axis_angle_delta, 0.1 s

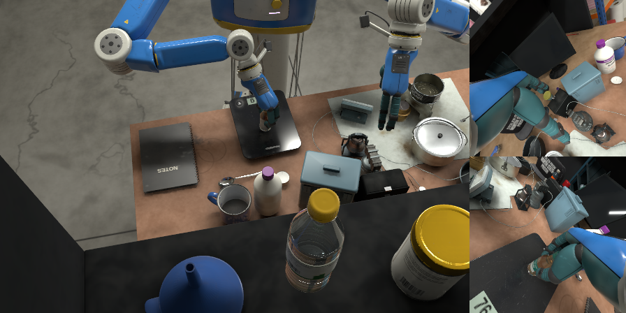R 405 46 73, 0 0 -100, 79 61 0, 25, tips 15 25 124, 22 65 126, 4 65 125. L 497 321 278, 0 0 -100, -100 0 0, 96, tips 15 12 123, 21 -106 124, 4 -106 125. Base. Camera 1205 123 1154, -52 -11 -85, -14 99 -5

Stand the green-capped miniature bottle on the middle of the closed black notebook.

right position: 0.2 -0.5 1.1; gripper: 1.0; thumb: 0.2 1.2 -0.3; index: -0.1 -0.8 -0.3; middle: 0.0 -0.3 -0.1
left position: 0.0 0.0 0.0
base: 0.0 0.0 0.0
